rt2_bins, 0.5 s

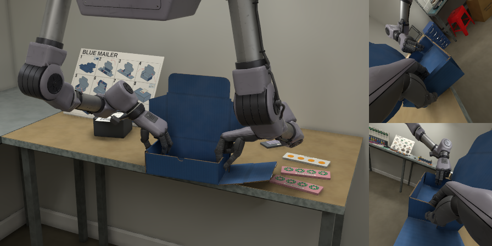R 236 -140 848, -32 21 -92, 3 98 21, 0, tips 14 40 124, 21 52 125, 5 53 125, -12 42 56, -28 39 51. L 238 93 841, 22 -1 -98, -11 99 -4, 20, tips 15 -31 124, 22 -66 125, 5 -65 125, -12 -43 56, -28 -40 51. Base. Camera -984 -604 1415, 85 42 -32, 44 -90 1

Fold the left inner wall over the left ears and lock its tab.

0 128 128 128 128 128 128 255 128 128 128 128 128 128 128 128 128 128 128 128 128 128 128 126 129 120 133 133 128 206 128 128 128 128 128 128 128 128 128 128 128 128 128 128 128 128 128 128
